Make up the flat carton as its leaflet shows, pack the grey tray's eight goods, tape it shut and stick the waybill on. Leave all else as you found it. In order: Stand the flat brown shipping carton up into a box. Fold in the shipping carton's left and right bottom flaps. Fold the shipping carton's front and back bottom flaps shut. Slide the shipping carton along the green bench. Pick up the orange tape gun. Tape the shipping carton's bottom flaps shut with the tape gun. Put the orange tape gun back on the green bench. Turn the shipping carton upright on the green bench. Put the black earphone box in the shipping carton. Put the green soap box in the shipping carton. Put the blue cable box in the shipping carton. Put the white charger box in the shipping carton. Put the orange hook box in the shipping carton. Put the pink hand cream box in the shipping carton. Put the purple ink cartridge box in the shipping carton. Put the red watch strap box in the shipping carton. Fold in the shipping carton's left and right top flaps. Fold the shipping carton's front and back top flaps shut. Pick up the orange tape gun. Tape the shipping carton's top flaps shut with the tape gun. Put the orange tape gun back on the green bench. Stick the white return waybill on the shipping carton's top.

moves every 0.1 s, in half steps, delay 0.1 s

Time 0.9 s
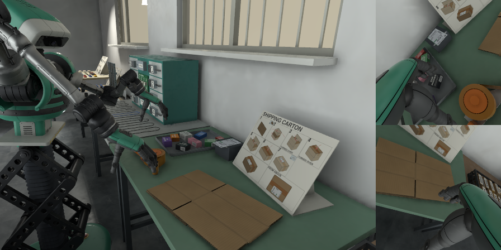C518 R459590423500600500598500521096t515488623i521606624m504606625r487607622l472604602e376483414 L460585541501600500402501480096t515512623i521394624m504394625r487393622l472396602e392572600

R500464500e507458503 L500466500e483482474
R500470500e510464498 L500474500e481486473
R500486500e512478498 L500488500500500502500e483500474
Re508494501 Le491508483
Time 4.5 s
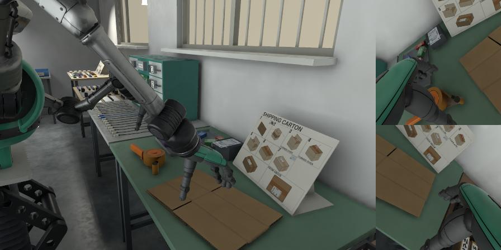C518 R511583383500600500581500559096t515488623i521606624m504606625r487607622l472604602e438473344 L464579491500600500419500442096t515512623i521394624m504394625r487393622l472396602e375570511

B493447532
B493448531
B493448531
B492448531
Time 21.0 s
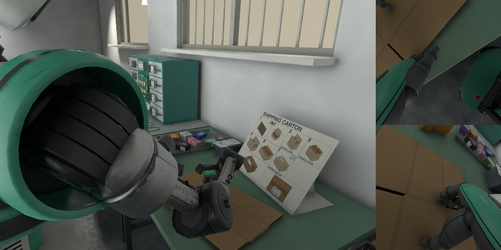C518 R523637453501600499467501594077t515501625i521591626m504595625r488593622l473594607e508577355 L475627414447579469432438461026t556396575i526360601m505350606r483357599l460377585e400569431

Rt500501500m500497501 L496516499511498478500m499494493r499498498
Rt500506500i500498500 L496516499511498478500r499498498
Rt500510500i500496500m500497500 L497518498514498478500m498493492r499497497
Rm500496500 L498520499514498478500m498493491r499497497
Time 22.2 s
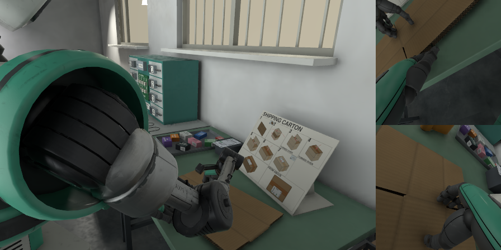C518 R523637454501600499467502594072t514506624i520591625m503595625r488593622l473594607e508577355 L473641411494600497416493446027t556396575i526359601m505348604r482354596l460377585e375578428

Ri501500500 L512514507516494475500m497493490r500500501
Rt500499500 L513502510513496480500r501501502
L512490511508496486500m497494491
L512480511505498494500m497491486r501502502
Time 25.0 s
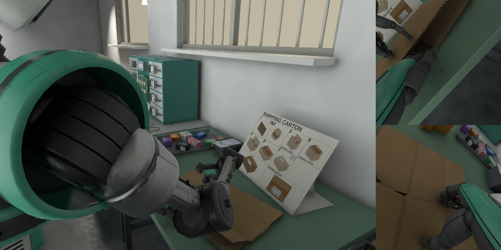C518 R523637453501600497467503594077t515501624i521593625m504595625r488593622l473594607e508577354 L478647427506600501402506480032t556396575i526356596m504343596r483354596l460377585e375567437

R519514462 L516504465l500500501
R522514457m500492501 L520504460i501500498m500504506
R521514458 L519504462i500501501m502504506r501500501l500501501
R515514469m500493501 L514504475i499501503m502506508l499500500
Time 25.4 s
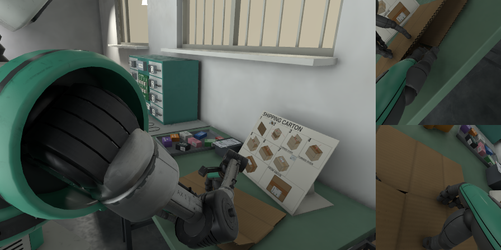C518 R526637448501600498467502594076t515501624i521593625m505593625r488593622l473594607e510579349 L481647421506600501402506479032t556396575i528357594m502342596r481354596l460376584e378570436

Rm500493501 Lm503506507r502502502l500500499
L500504497i499501503m503506507r502502503l500501501
Li499500501m503506507r501502502l500500499
Rm500493501 Li499501501m503507508r501502502l500499499
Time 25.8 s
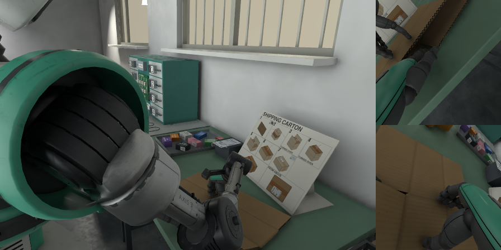C518 R527637445501600498467502594076t515501624i521593625m504593625r488593622l473594607e511580346 L483647418506600501402506479031t556396575i527357597m503343598r482355597l460377586e380571434

R505494494496498499500t500505500i500495500r500495500l500490502 Li499500500m503508509r501501501
R504452498497496500500t500511500i500489500m500489500r500489500 Lr501502501
R502424494504500501500t500512500i500488500m500489500r500488500l500491501 Li499500501m503509510l499498497
R497436473515514504500t500504500i500495500m500495500r500495500l500495500 Lm503510510l500499499
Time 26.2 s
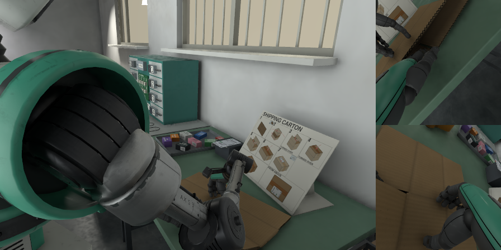C518 R528633444501600498465503594065t515506624i521587625m504586626r488588622l473586609e512579345 L483647418507600501402507479031t556396575i527357597m504344599r483355598l460377585e379571434

R494464451520524507500t500503500i500496500m500497500r500496500 Li500499500m503510510r500502503
R495480444521528508500t500501500i500498500l500499500 Lm503510510r500501502
R496488442522530507500t501511499i500494499m500496499 Lm503510510r500502503l500500499
R493492442524530508500t500502500i500499500m500499500 Li500500499m503510510r500500501
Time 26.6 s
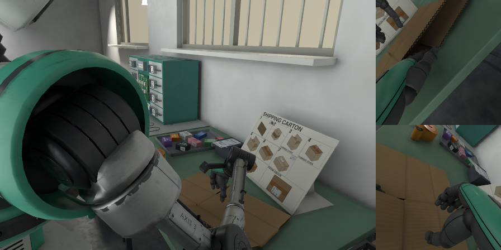C518 R527623436499599511480489597052t515513624i521580625m504580625r488580622l473581609e512584329 L483647418507600502402507479030t556396575i526356597m504345600r483356599l460376584e379571434

R492492444524530508500 Li500501500m503510511r499500500l500501500
R493492445522530507500 Lm503510511
R495490444522530507500 Lr499500499
R495490444522530507500e429516425 Lr499499499
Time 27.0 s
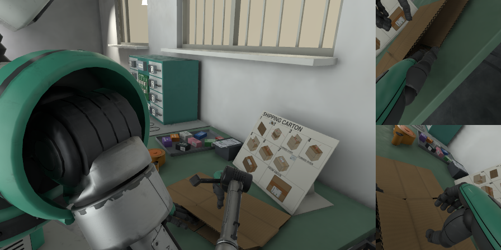C518 R526621425499596528503472596048t515515624i521578625m504578625r488580622l473581609e504589309 L483647418507600502402507479030t556396575i526357597m504346601r483356599l460377586e379571434

R493492445522530507500
R493492445522530507500 Lm503511511r499499499
R495490444522532507500 Lr500499499
R495492444522532507500 Lr500499498l499499497
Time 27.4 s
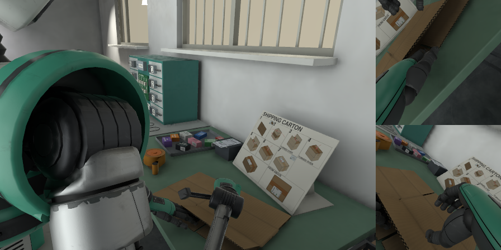C518 R525618413503590544525457587048t515515624i521578625m504578625r488579622l473581609e488592294 L483647418507600502402507479030t556396575i526357597m504346601r482356598l460378586e379571434

R495492444524530505500 Ll499499497
R496494445524530505500 Ll499498496
R495502449522530507500e422478467 Ll499497495
R497520458522530507500e431480479 Lr500499499l499497494
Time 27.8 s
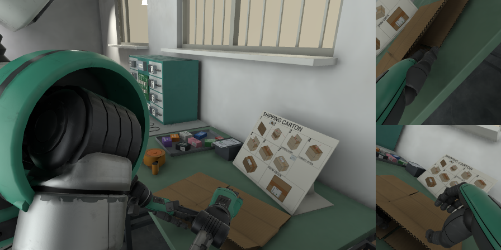C518 R524616401511582557545445570048t515515624i521578625m504578625r488579622l473581609e468589284 L483647418507600502402507479030t556396575i526357597m504346601r482356598l460377586e379571434

R498540473516524505500 Lm502512511r500499499l499497493
R501558496509514502500 Lr500499500l499497493
R505562516 Ll500500499
R511552526 Ll501503505
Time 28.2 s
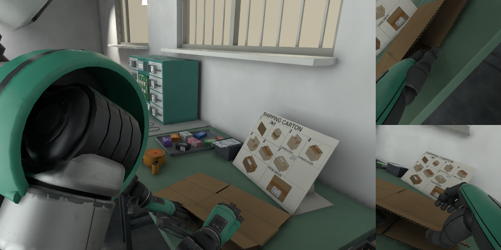C518 R524623395519575564557439555048t515515624i521578625m504578625r488579622l473581609e459587282 L483647418507600501402507479030t556396575i526357597m504346601r482355597l459374580e379571434

R515534526 Lm502512512r500502502l501505507
R518520526 Lm502513513r500503502l501502504
R522508527 Ll501502504
R524498525 Lm502512512r500498497l500502502
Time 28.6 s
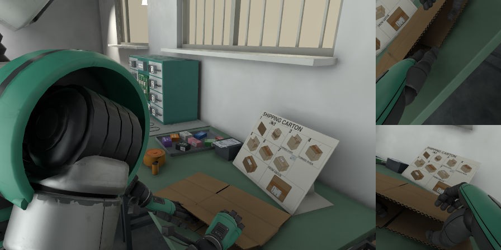C518 R527632401519574564557438554048t515515624i521578625m504578625r488579622l473581609e464591287 L484647418507600502402507479029t556396575i526357597m505347602r482357599l460376583e379571434

R521494518 Lr500497496l500502503
R511496508 Lr500497496l501504505
R503498502 Ll500501500
Lr500497498
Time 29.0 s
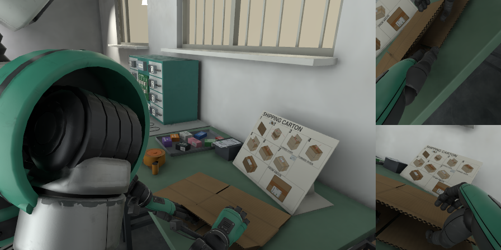C518 R531631405519575564557439554048t515515624i521578625m504578625r488579622l473581609e466593291 L484647418507600502402508480029t556396575i526357597m505347602r482356597l460377586e379571434

Lr500497497
Rt500505500i500495500m500495500r500495500l500495500 Lr500499500l500500499
Rt501500500 Lr499500500l500499498
Rt500499500i500495500m500495500r500495500l500495500 Lr500500499l500499497
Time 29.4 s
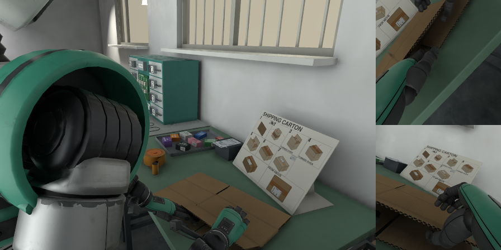C518 R531632405519574564557439554047t515515624i521577625m504577625r488578622l473580609e466593291 L484646418507600502402508480029t556396575i526357597m505347602r482354596l460379588e379571434

Rt500499500i500495500m500495500r500495500l500495500 Lm502511511r500501501l500499496
Ri500495500m500495500r500495500l500495500 Lr500500499l500499496
Ri500495500m500495500r500495500l500495500 Lr500501501l500499497
Ri500495500m500495500r500495500l500495500 Ll500499497
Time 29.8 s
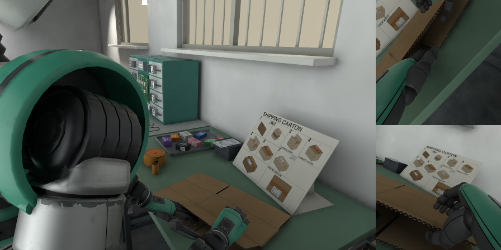C518 R531631405519574564557439554041t515514624i521570625m504570625r488571622l473573609e466593291 L484647418507600502402508479029t556396575i526357597m504346602r482354596l460378585e379571434

Ri500495500m500495500r500495500l500495500 Lm502512511l500501502
Ri500495500m500495500r500495500l500495500 Lr500501501l500501502
Ri500495500m500495500r500495500l500495500 Ll500501503
Ri500494500m500495500r500495500l500495500 Ll500501501
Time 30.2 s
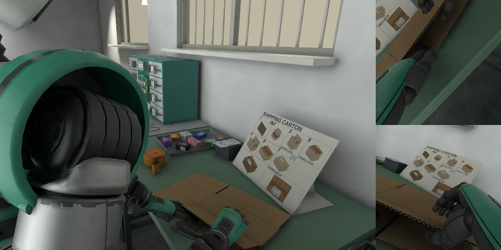C518 R531631405519574564557439554035t515514624i521564626m504564626r488565622l472566609e466593291 L484647418507600502402508479029t556396575i526357597m504347602r482356598l460377584e379571434

Ri500494500m500494500r500495500l500495500 Ll500501502
Ri500494500m500494500r500495500l500495500
Ri500494500m500494500r500495500l500495500 Lr500499499
Ri500494500m500494500r500495500l500495500 Ll500500501
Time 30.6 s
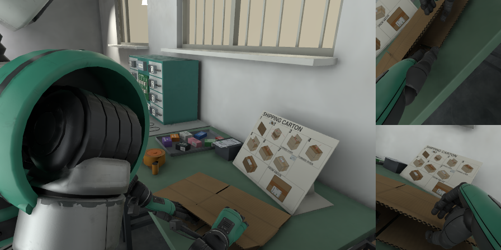C518 R531631405519574564557439554028t515514625i521557626m504557626r488558622l472560609e466593291 L484647418507600502402508479029t556396575i526357597m504347602r482356599l460377585e379571434

Rt500509499i500498499m500499499r500493500l500493500
Rt501522496i499493496m500498497r500494500 Lr500499499
Rt503535491i499487493m500495496 Lm502511512
Rt504540484i498483490m500491495 Ll500503503
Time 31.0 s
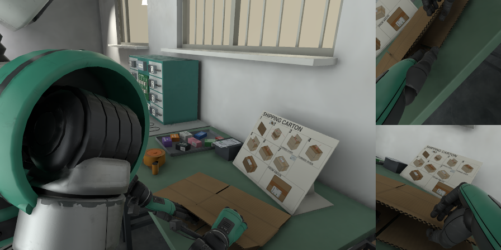C518 R530632405519574564557439554014t515522624i521550624m504552624r488551622l472552609e466593291 L484646418507600502402508479029t556396575i526357597m504347602r482355598l460377585e379571434

Rt504530487i499487493r501494497 Ll500501500
R503496502t504533485i497483492m501489496r501492496l501498500 Lm502510510l500502502
R505496504i498482492 Ll499500500
R505496504t505535484i498481491m502488496r501494497 Lm502511511
